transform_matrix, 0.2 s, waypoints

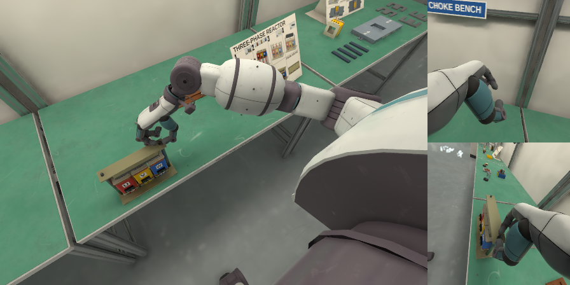R 538 -116 924, -17 9 -98, 47 88 0, 6, tips 24 39 133, 26 77 135, 9 55 93. L 757 480 1144, 52 -52 -67, -84 -43 -32, 18, tips 24 -31 134, 25 -86 135, 8 -54 93. Base. Camera 127 -41 1500, 45 -32 -83, -58 -82 0
right matrix: -0.868 0.468 -0.165 0.538 0.460 0.884 0.089 -0.116 0.188 0.001 -0.982 0.924; gripper: 0.006; thumb: 0.024 0.039 0.133; index: 0.026 0.077 0.135; middle: 0.009 0.055 0.093
left matrix: 0.127 -0.843 0.523 0.757 -0.733 -0.435 -0.523 0.480 0.668 -0.317 -0.673 1.144; gripper: 0.018; thumb: 0.024 -0.031 0.134; index: 0.025 -0.086 0.135; middle: 0.008 -0.054 0.093
base: 0.000 0.000 0.000

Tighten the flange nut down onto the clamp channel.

right matrix: -0.868 0.468 -0.165 0.538 0.459 0.884 0.089 -0.115 0.188 0.001 -0.982 0.924
left matrix: 0.127 -0.844 0.522 0.758 -0.734 -0.434 -0.523 0.480 0.667 -0.316 -0.674 1.144
